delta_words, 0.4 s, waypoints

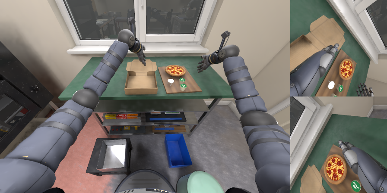R 311 301 622, -73 38 57, 67 56 49, 30, tips 55 104 75, 27 143 97, 5 154 102, -18 145 97, -40 123 85. L 57 243 604, 92 29 26, 39 -65 -65, 29, tips 56 -104 74, 27 -144 96, 4 -153 102, -18 -145 98, -39 -120 89. Base. Head 0 46. Camera 444, 0 72 70, 100 0 0

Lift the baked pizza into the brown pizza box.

R left 58 away 21 ccw 4 close 1t500501500i500500500m499500500r500500500l500499500 L left 3 open 1t500500500i500500500m500500500r500500500l499498497 B500500460
